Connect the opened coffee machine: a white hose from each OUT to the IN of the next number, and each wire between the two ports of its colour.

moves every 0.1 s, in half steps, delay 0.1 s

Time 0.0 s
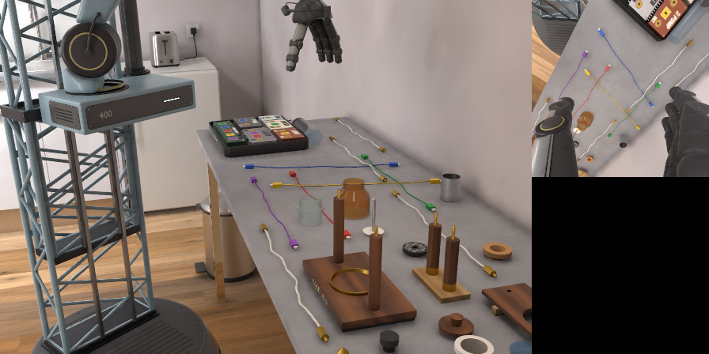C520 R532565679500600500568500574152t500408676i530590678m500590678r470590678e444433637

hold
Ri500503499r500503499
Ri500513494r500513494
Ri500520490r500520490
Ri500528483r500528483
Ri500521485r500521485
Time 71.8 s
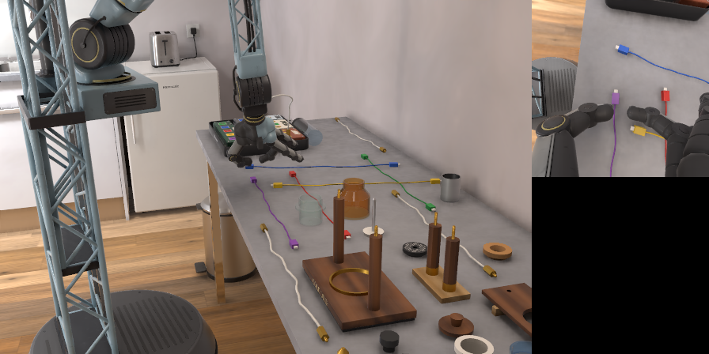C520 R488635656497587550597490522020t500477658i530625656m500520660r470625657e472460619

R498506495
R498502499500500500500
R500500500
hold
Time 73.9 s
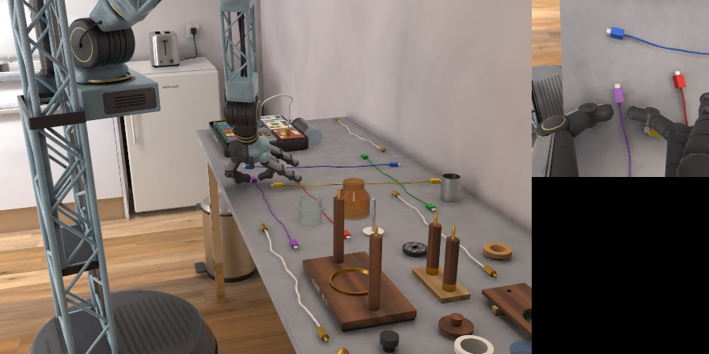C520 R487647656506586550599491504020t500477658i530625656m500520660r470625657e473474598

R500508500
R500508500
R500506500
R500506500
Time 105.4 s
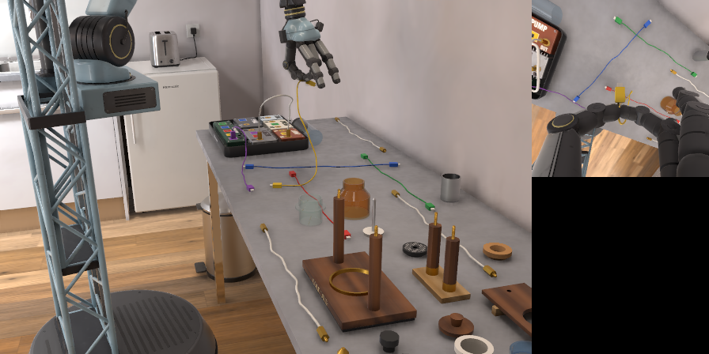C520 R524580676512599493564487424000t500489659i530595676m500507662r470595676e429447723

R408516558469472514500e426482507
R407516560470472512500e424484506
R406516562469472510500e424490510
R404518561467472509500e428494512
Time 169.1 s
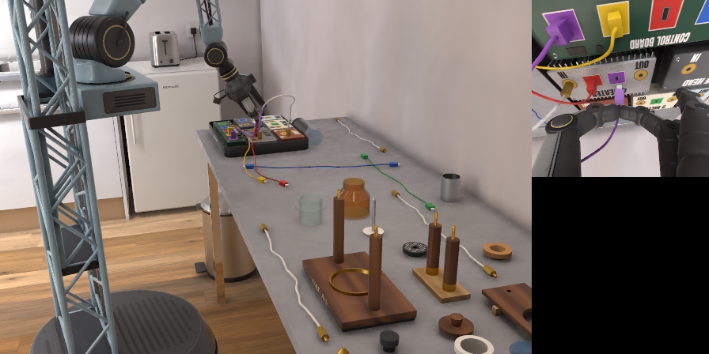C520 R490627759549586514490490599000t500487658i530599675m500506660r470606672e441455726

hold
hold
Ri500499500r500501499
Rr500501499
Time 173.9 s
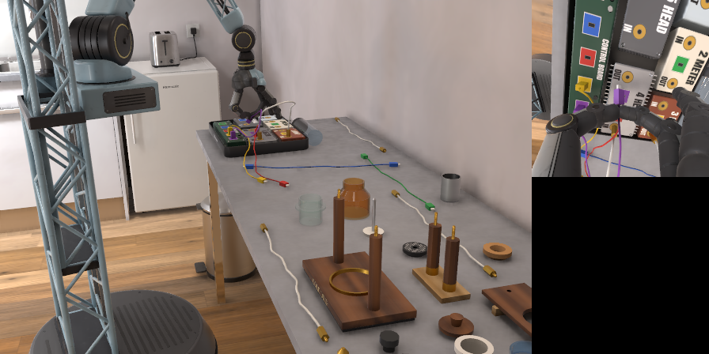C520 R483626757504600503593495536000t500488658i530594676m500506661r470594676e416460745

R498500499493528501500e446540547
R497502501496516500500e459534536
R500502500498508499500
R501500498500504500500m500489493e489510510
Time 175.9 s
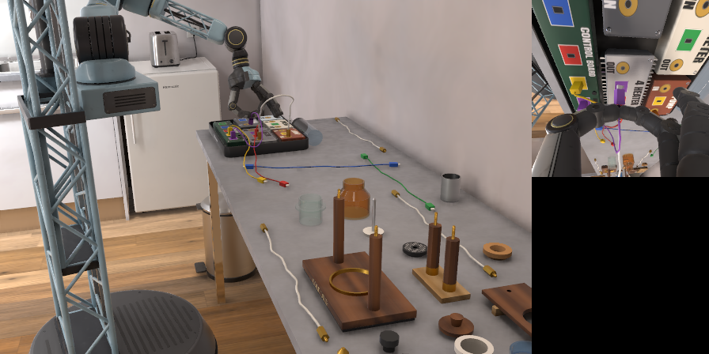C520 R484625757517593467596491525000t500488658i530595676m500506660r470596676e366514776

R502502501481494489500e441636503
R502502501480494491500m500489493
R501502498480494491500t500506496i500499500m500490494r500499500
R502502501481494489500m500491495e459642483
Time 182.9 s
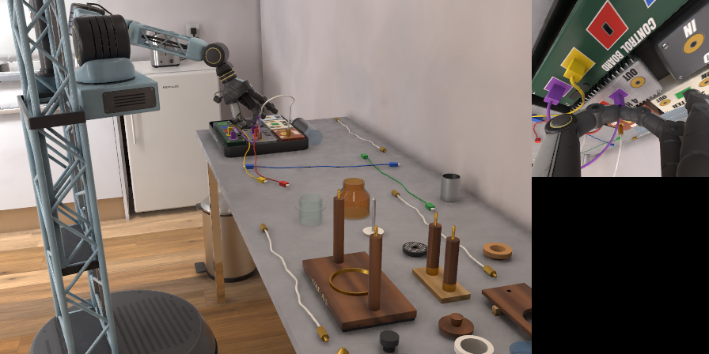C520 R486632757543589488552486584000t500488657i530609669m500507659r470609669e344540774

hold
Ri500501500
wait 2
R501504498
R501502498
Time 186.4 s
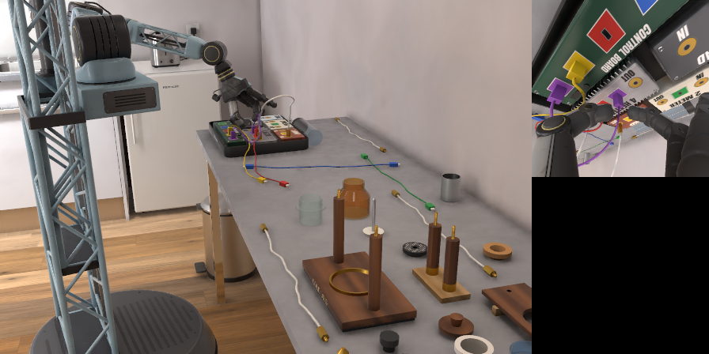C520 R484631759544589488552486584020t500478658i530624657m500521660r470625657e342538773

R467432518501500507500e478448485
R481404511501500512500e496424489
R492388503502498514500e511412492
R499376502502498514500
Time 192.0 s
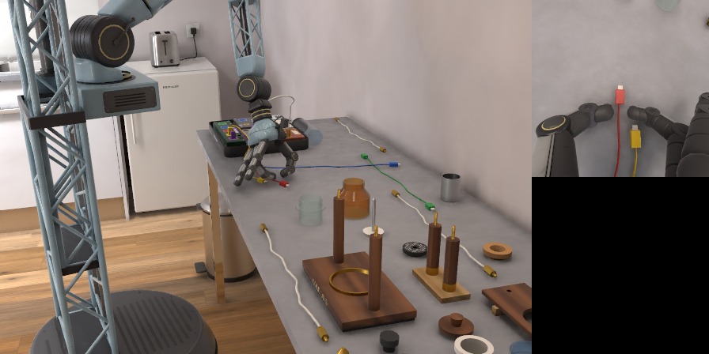C520 R505646655523586454419491441020t500478658i530625657m500521660r470625657e468480728

R500502500
R500504500
R500506500
R500508500501500503500
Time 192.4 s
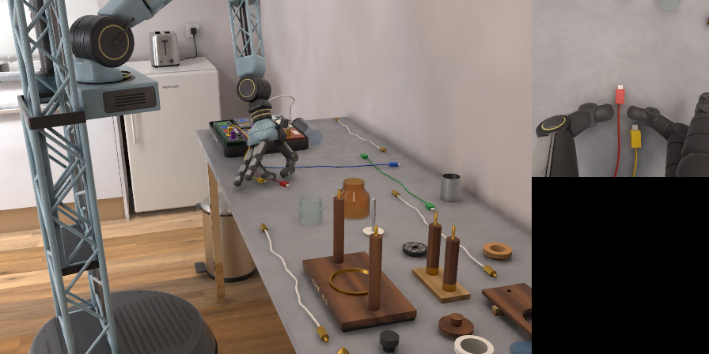C520 R504647655523586454419491441020t500478658i530625657m500521660r470625657e469480727

R500510500
R497508501
R497508501
R500508500
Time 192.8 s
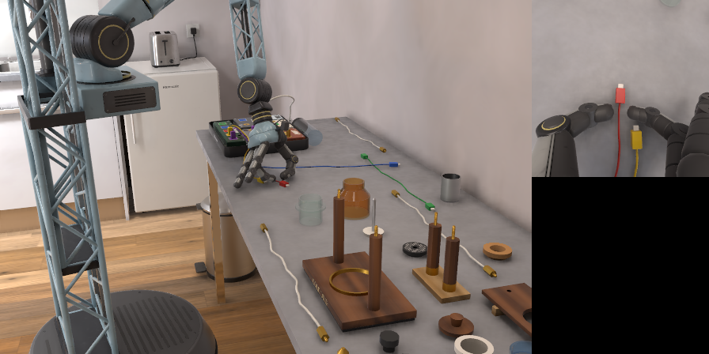C520 R504649655522586455420490441020t500478658i530625657m500521660r470625657e470482727

R501508498
R501506498
R500506500
R500500500
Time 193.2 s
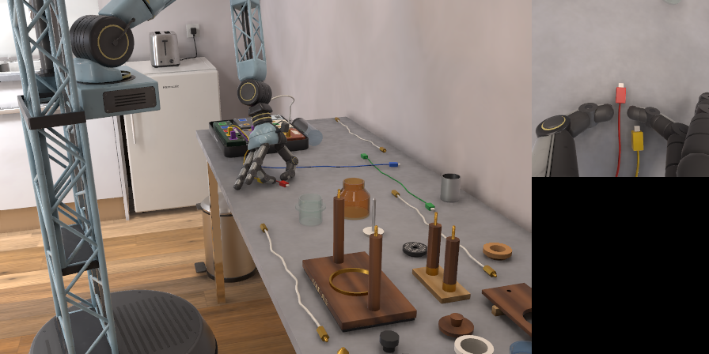C520 R504650655522586455420490441020t500478658i530625657m500521660r470625657e471483726

hold
Rt500499501
hold
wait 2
Rt500504500m500496500
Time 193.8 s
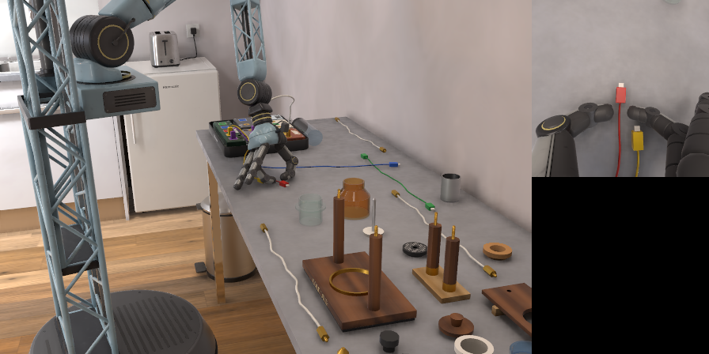C520 R504650655522586455420490441020t500477658i530625657m500521660r470625657e471483726

Rt500505500m500495500
Rm500495500
Rt500504500m500495500
Rt500503500m500495500
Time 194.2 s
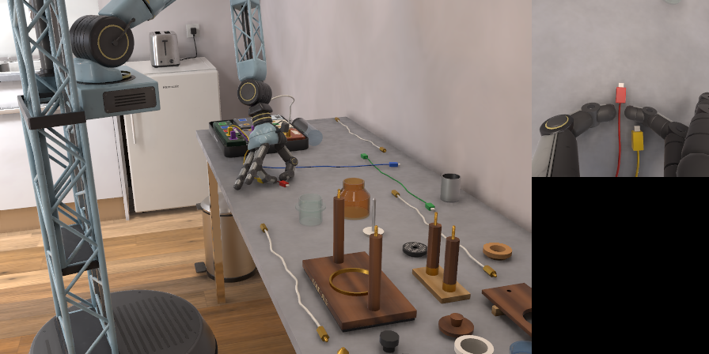C520 R504650655522586455420490441011t500482658i530625657m500516660r470625657e471483727

Rt500503500m500495500
Rt500504500m500495500
Rt500504500m500495500
Rt500504500m500496500
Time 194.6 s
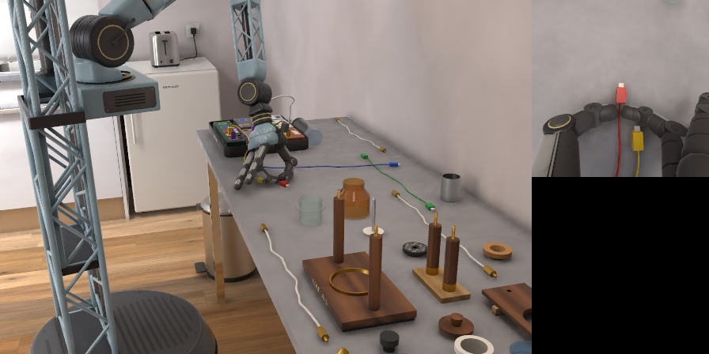C520 R504650655522586455420490441002t500485658i530625657m500510660r470625657e471483727

Rt500504500
Rt500502499m500499499
Ri500499501m500496498r500498501
Ri500496503r500496504
Rt500501499i500495505r500494505
Ri500495504m500496498r500492506
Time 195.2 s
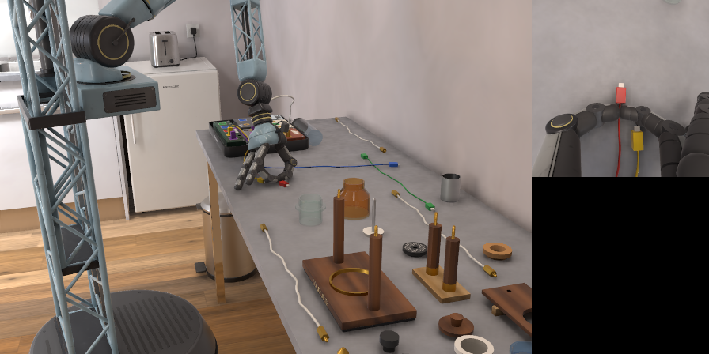C520 R504650655522586455420490441000t500488658i530622660m500507660r470622659e471483727

Rt500504498i500493505m500493496
R500496500t500507496i500492506m500489493r500492506
R500492500i500492506m500489493r500492506
R500484500i500492505r500492505
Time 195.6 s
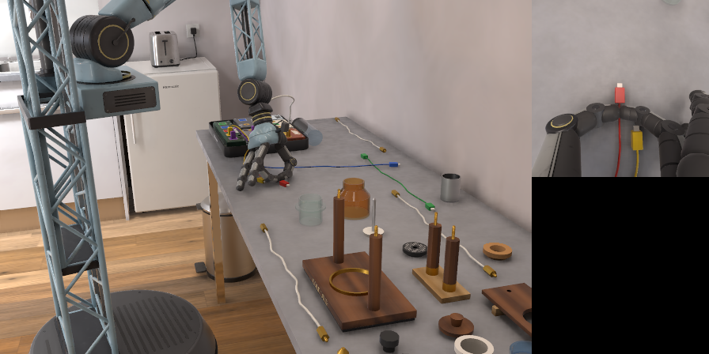C520 R504649655522586455420489441000t500488658i530614666m500506660r470616664e470483727

R500474500i500492505r500492505
R500464500i500492505m500490494r500492505
R500456500t500505497i500492505m500492495r500492505
R500458500i500492504r500492505
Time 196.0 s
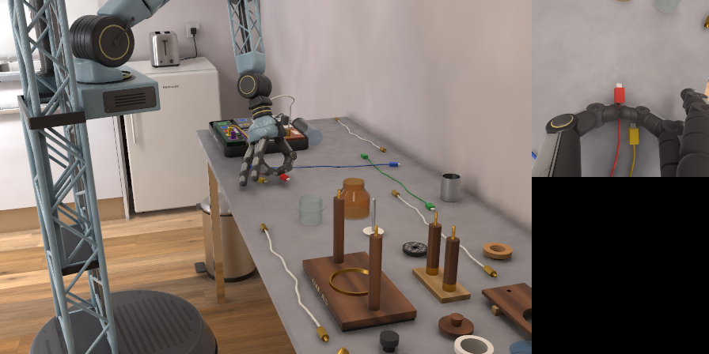C520 R504643655522586455420490441000t500488658i530604672m500506660r470606670e467479728

R502466501m500491495r500491504
R500480500
R500490500i500496501r500495502
Ri500497501
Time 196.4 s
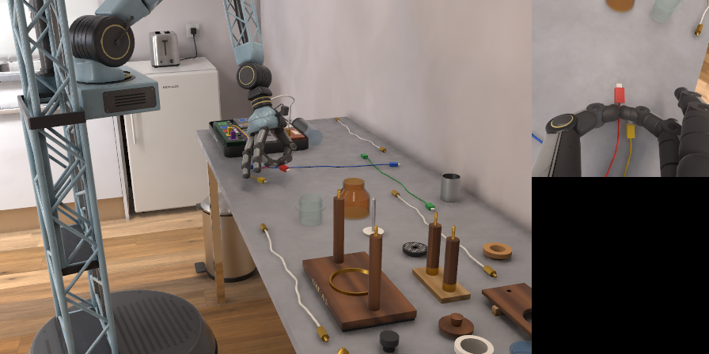C520 R504637655522586455420490441000t500488658i530597675m500506660r470596675e460474730

Rm500490495
Rt500506496m500490494
hold
hold
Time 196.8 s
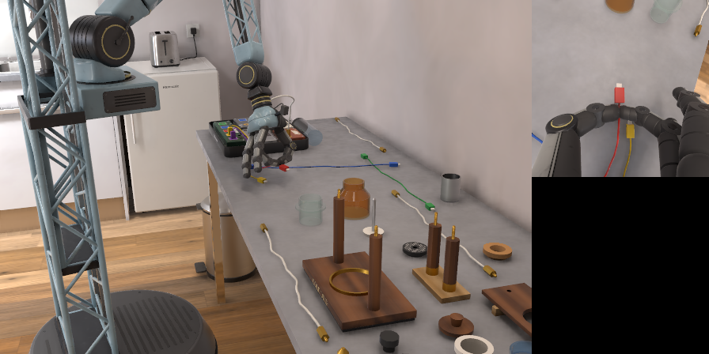C520 R504637655522586455420490441000t500488658i530595676m500506660r470595676e460474731

Rt500507496m500489494
hold
Rm500489493
Re508492484
Rm500488493
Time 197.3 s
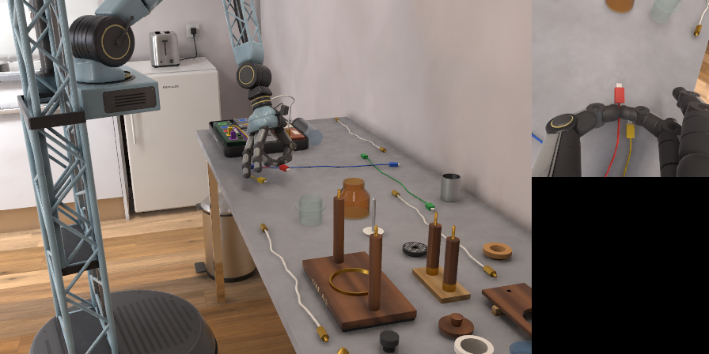C520 R504637655522586455420490441000t500488658i530595676m500506660r470595676e460474731

hold
Re509490480
hold
hold
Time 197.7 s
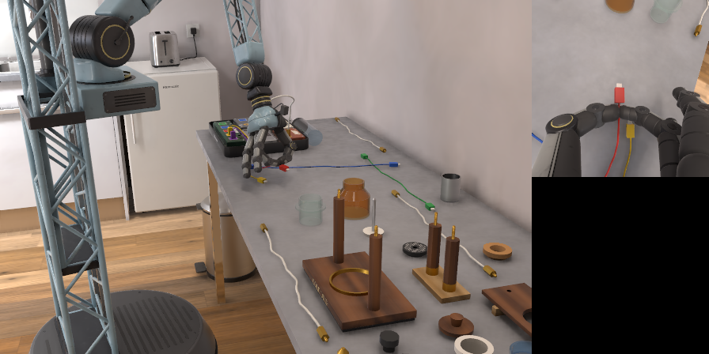C520 R504637655522586455420490441000t500488658i530595676m500506660r470595676e461473728

Re514486471
hold
R500500496e520482458
Re520482454
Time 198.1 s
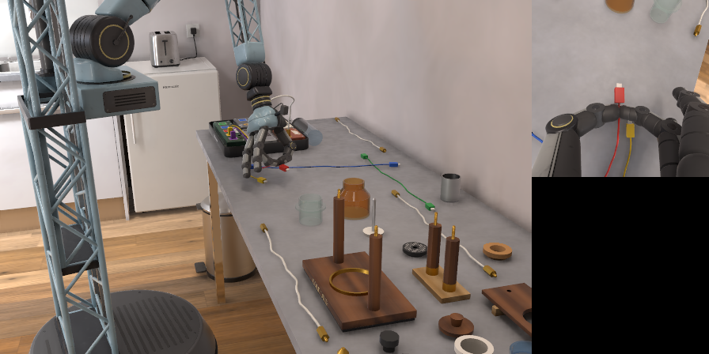C520 R504637655522586455420490441000t500488658i530595676m500506660r470595676e463470723

Re521482452
R498496499500502500500e511484463
R496486503501510498500e498482481
R494478504500520496500e487478489
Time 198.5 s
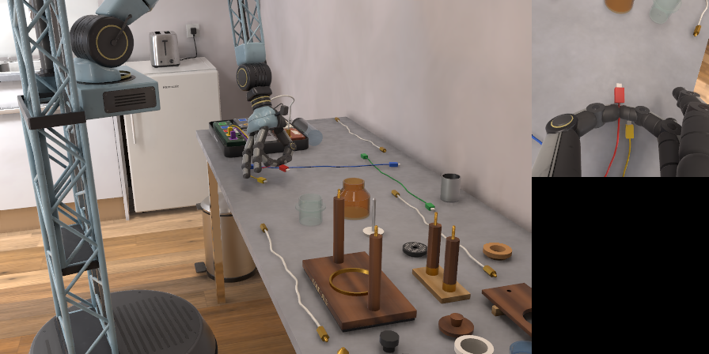C520 R504637655522586454419490442000t500488658i530595676m500506660r470595676e467467715

R491470505500526496500e489468472
R488468503497530496500
R485462504497534496500
R484452506496544494500
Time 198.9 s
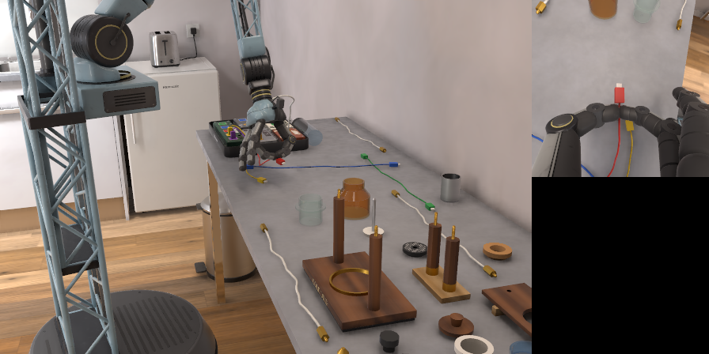C520 R502631656517585451410492456000t500488658i530595676m500506660r470595676e465461710

R480440508496554494500
R477430507495564493500
R474422508492570494500
R475418510489574495500
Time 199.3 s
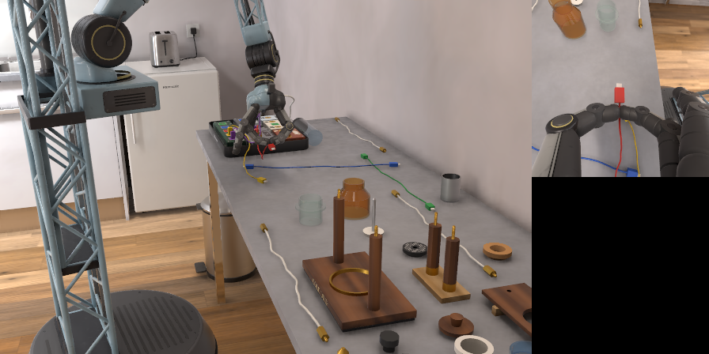C520 R498619657502583445400496491000t500488658i530594676m500506660r470595676e462451697

R474418512488576497500
R473424514490576497500
R474432521491576500500
R475444534495578502500
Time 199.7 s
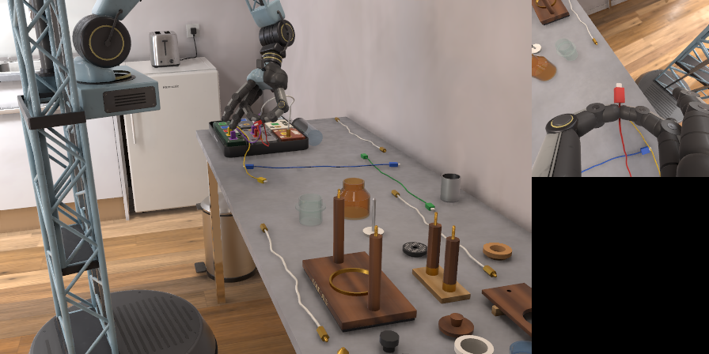C520 R492603659476580445409501542000t500488658i530594676m500506660r470595676e457444689

R476456551499578502500
R474464559503576499500e497494483
R473468560503576499500e491490482
R472470560503578499500e486486478
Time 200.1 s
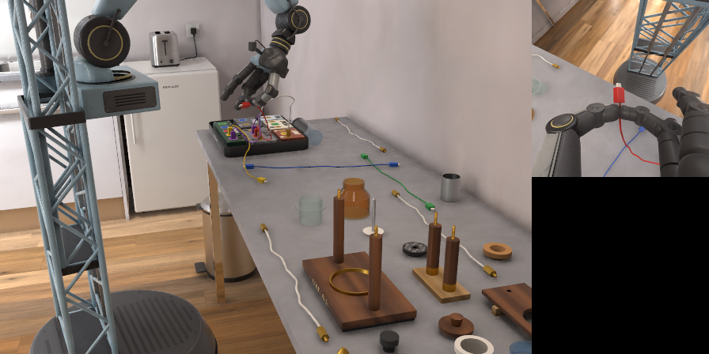C520 R486593669451579464444502583000t500488658i530594676m500506660r470595676e455442684

R472470560504578497500
R470470559504578497500
R469468560504576497500
R469470560504578497500
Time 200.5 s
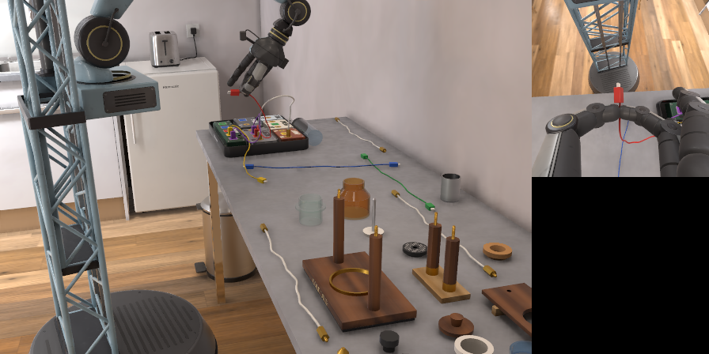C520 R479586683442581496494501600000t500488658i530594676m500506660r470595676e450438679

R467470560502578496500
R466472561501576494500
R467478569498572490500
R467496584493564483500
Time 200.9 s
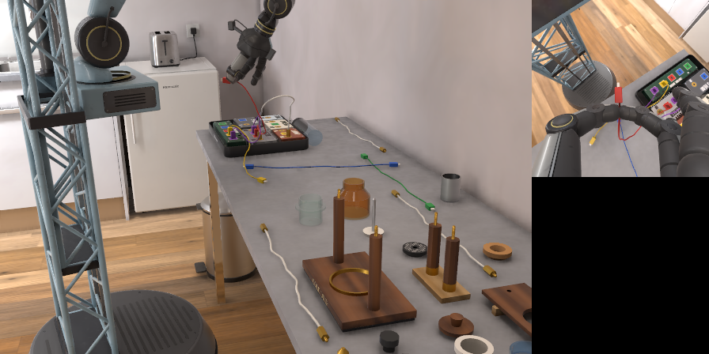C520 R473580697451583526546499589000t500488658i530594676m500506660r470595676e438430673

R468516600485554475500
R472528600482540473500
R477532589480528473500e457488511
R484532579481524475500e478496509
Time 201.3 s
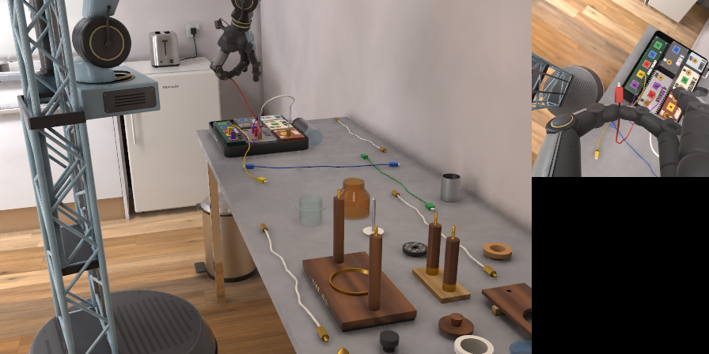C520 R467582716475591533575496566000t500488658i530594676m500506660r470595676e421424673

R488526567484520479500e489500515
R488522558485516484500e495504524
R488520552485514484500e499504530
R489520550486514487500e498506537
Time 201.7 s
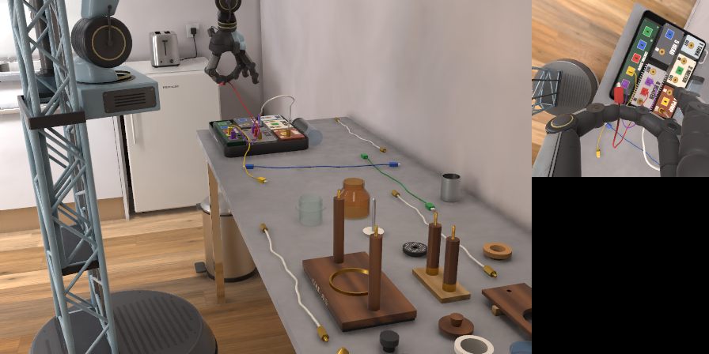C520 R465588730493597523583493555000t500488658i530594676m500506660r470595676e418424677

R489518550486514487500e495508544
R490518548488514488500e491510551
R491518547488514488500e488512557
R492518545487514489500e487514560
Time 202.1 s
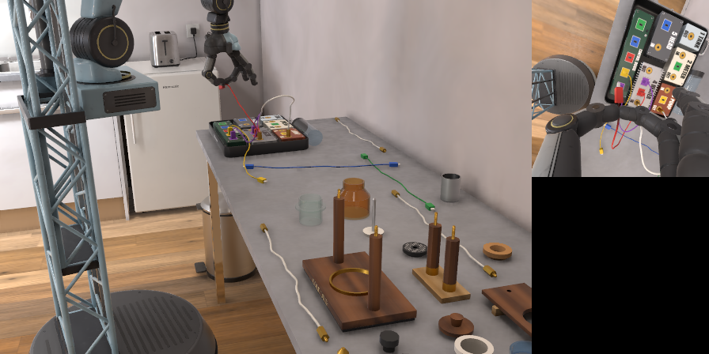C520 R463592740503599514588490547000t500488658i530594676m500506660r470595676e418426686

R492518545487512489500e486516562
R493516548487512489500e483518563
R491520547484514488500e483522572
R490528553477516487500e483534592
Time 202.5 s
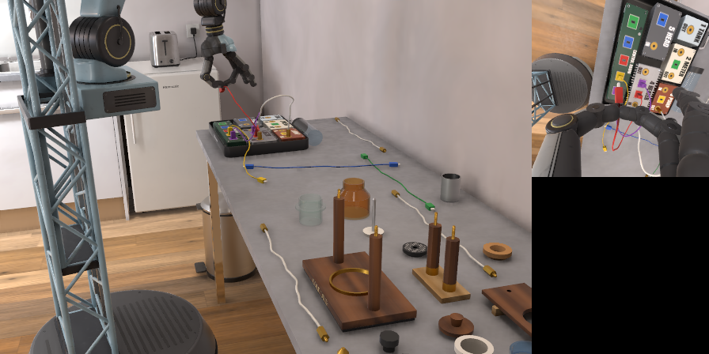C520 R462596750511599504591488540000t500488658i530594676m500506660r470595676e415429698

R489536559472518484500e487546607
R490542557470518484500e491558611
R493548543466514484500e496566611
R496552527463510485500e491576611
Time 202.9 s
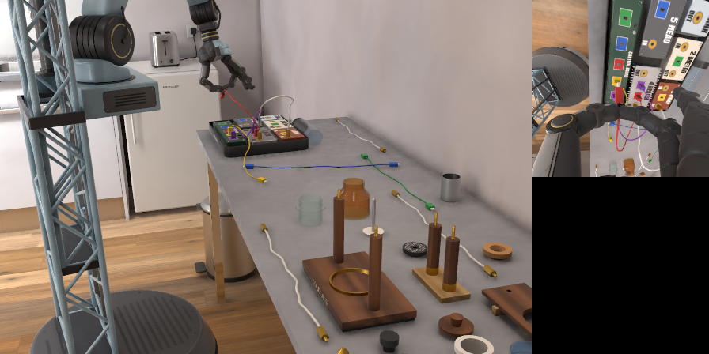C520 R460602761520597484594486532000t500488658i530594676m500506660r470595676e413438718

R499556520461506484500e486584613
R499556515461506484500e482590611
R501558512460504486500e482598607
R501552507466504488500
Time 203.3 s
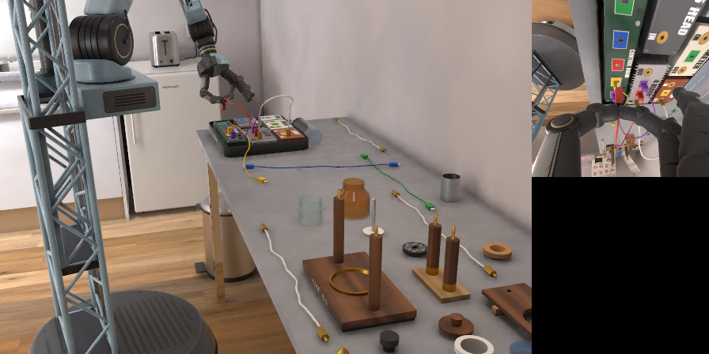C520 R460613765528586458594484530000t500488658i530594676m500506660r470595676e411455741

R501544507471504491500
R500528504479502492500
R501518503487500494500
R500508500
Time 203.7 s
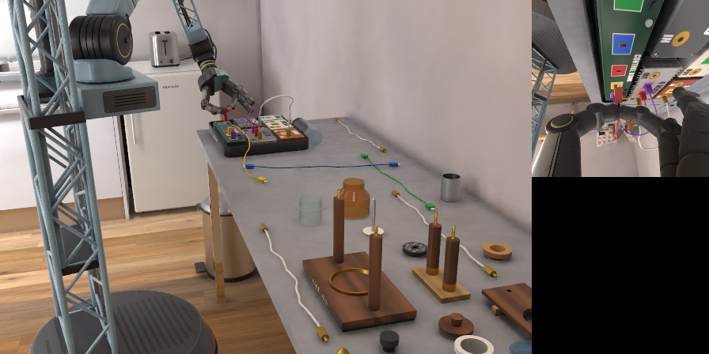C520 R461622766533573440594484531000t500488658i530594676m500506660r470595676e409472756

hold
hold
hold
hold
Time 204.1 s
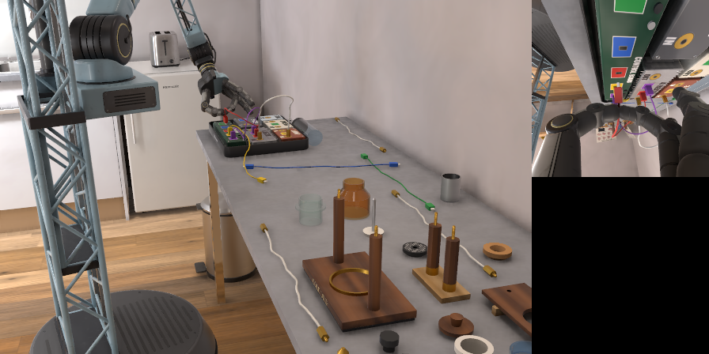C520 R461623766534571438593483531000t500488658i530594676m500506660r470595676e408474758

hold
R503516504
R505530504
R505530503498500499500
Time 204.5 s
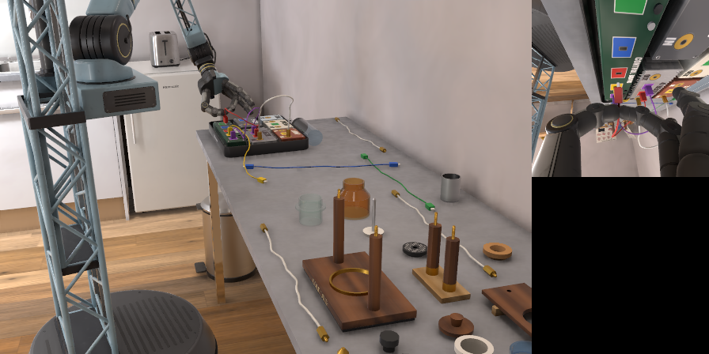C520 R461624766534571438593483531000t500488658i530594676m500506660r470595676e408475758

R506518496
R504510491500500500500
R505508489
R503506495
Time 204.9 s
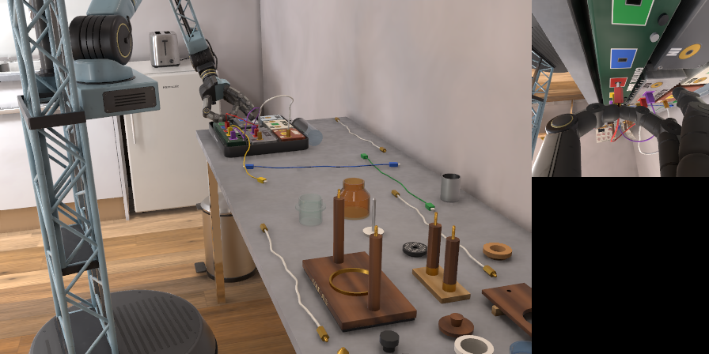C520 R462629766534571438593483531000t500488658i530594676m500506660r470595676e409479761

hold
R499502502
R500502500502500501500
R500502500505498503500
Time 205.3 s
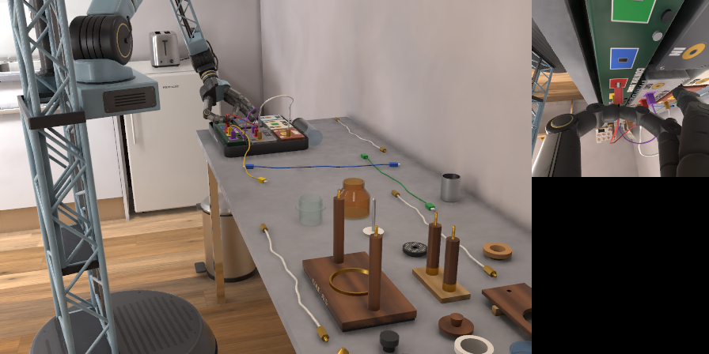C520 R462630765534571438593483531000t500488658i530594676m500506660r470595676e409479761

R500500500511498505500
R502498501519496511500
R503500499525494517500
R503500499529492518500
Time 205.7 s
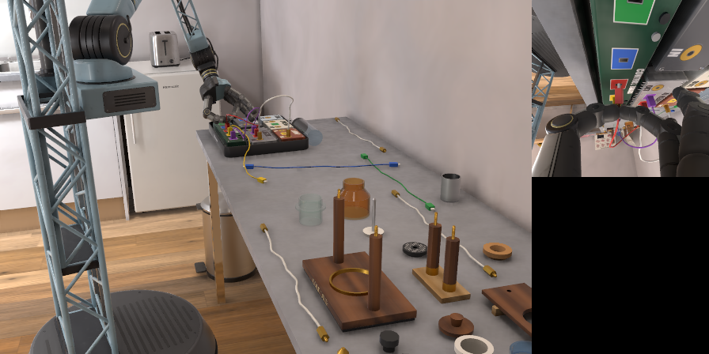C520 R462630765532576444594484532000t500488658i530594676m500506660r470595676e411475758

R503500499530494516500
R502500501530494516500
R502500501531494519500
R502502501531494519500
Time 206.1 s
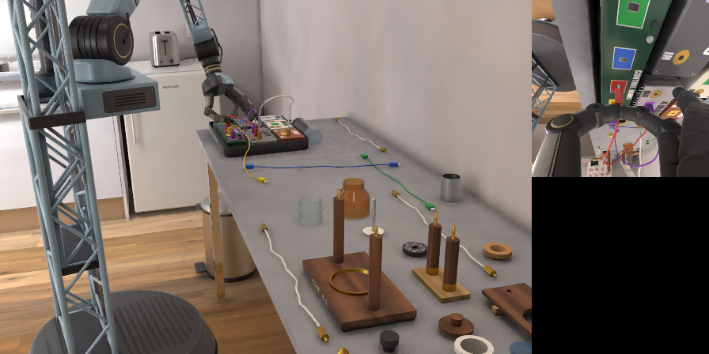C520 R462630766525589462593489534000t500488658i530594676m500506660r470595676e418464748

R504502500531496519500t500508496
R503504499529496518500
R503504499527496517500
R503504499525496517500
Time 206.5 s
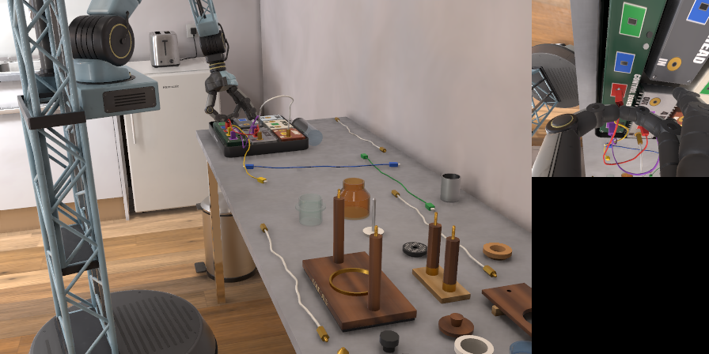C520 R462630766514597482593493536000t500488658i530594676m500506660r470595676e429457736

R503504499524498516500
R503502499522498515500
R502502501520498514500
R503504499518498513500
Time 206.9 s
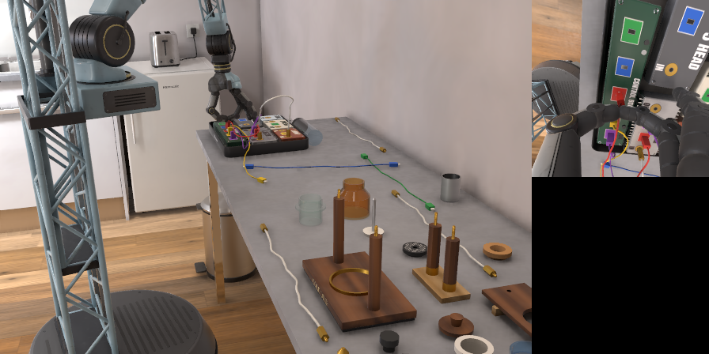C520 R462630767504600498593497537000t500488658i530594676m500506660r470595676e442455725

R501504498518500513500
R503502499517500510500
R503502499517498510500
R500504500515498511500
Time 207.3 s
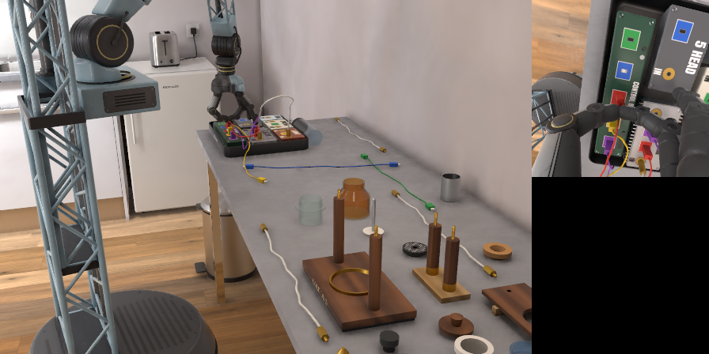C520 R463630767496599511593500538000t500488658i530594676m500506660r470595676e454455715

R501500498513500511500
R500484500510498507500
R500468500505496503500
R502472501499484502500
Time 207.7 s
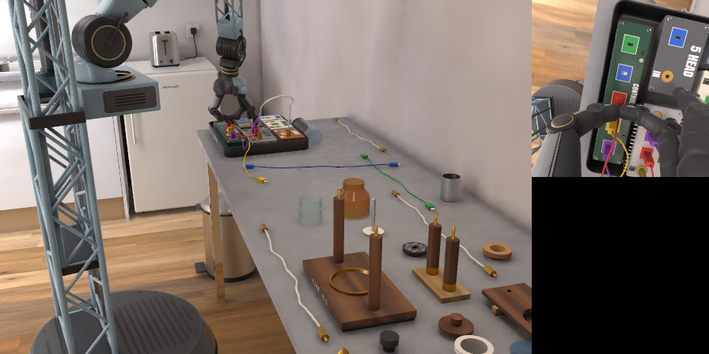C520 R463629767490598520592502539000t500488658i530594676m500506660r470595676e464457704

R502484501495472502500t500508495
R501496503492460503500
R502496501490452502500e528522491
R499496502489448499500
